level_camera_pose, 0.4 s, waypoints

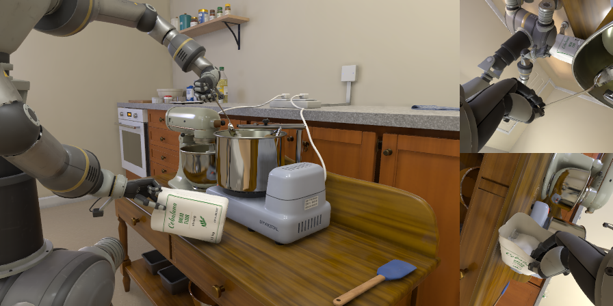R -182 296 798, 85 42 -32, 35 -1 94, 0, tips 12 33 104, 20 44 105, 5 45 105, -9 36 46, -18 35 43. L -54 1 994, 52 15 -84, 81 -40 43, 0, tips 12 -35 104, 21 -43 105, 6 -46 105, -9 -36 47, -18 -36 43. Camera 408, 0 18 98, 100 1 0
R455574449585542468535499594000t500500500i500500500m500500500r500500500l500500500 L487500499552515416581460543000t500500500i500500500m500500500r500500500l500500500

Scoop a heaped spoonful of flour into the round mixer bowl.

R455574449584543468536499593000t506516493i498492497m499491495r500500501 L492500500550517415586475545000t504479490i495514493m499508496r500501500
